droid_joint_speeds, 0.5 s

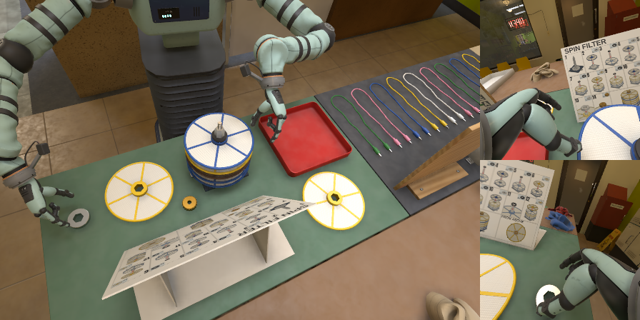R joints 51 64 -38 62 114 -52 20, 640 -394 73, 5 50 -86, 100 -9 0, 46, tips 13 -1 105, 13 79 105, 5 36 62. L joints 63 53 -42 112 69 -98 130, 584 140 190, 25 -43 -87, -88 -48 -1, 41, tips 13 -2 104, 13 -75 106, 5 -36 62. Torso joints 219. Base. Camera 1002 -94 772, -50 21 -84, 27 96 9

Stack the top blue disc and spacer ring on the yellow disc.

[0.00, 0.00, 0.00, 0.00, 0.00, 0.00, 0.00, 0.42, 0.000, 0.000, 0.000, 0.000, 0.000, 0.000, 0.000, 0.000, 0.000, 0.10, -0.35, -0.22, 0.09, -0.10, -0.18, 0.21, 0.49, 0.000, 0.000, 0.000, 0.000, 0.000, 0.000, 0.000, 0.000, 0.000, 0.000, 0.000, 0.000, 0.000]
